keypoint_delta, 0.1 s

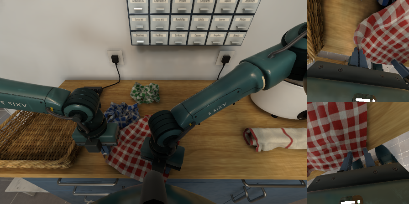R 24 437 171, 0 100 0, 95 0 -31, 34. L -155 406 210, 0 100 0, 100 0 0, 2. Base. Head 0 42. Camera 1359, 0 67 74, 100 0 0

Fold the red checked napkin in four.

R500508500500500500500500500 L500500500495500500504500500 B500500500
